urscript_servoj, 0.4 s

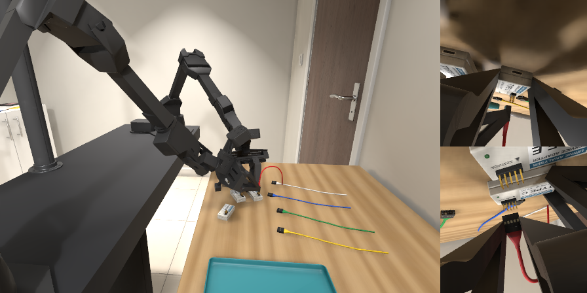R joints 56 32 108 -111 30 134, 439 -71 42, 77 32 -55, -39 92 0, 12. L joints 49 42 86 65 16 -78, 429 -32 16, 26 -68 -69, 93 36 -1, 24. Camera 391 -637 337, -8 95 -32, 100 8 0
servoj([0.9858, 0.5530, 1.8931, -1.9441, 0.5256, 2.3435]) # right
rq_move(208) # right
servoj([0.8545, 0.7387, 1.4997, 1.1401, 0.2812, -1.3663]) # left
rq_move(163) # left

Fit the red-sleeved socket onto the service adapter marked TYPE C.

servoj([0.9787, 0.5531, 1.8643, -1.8512, 0.4822, 2.2508]) # right
rq_move(224) # right
rq_move(180) # left
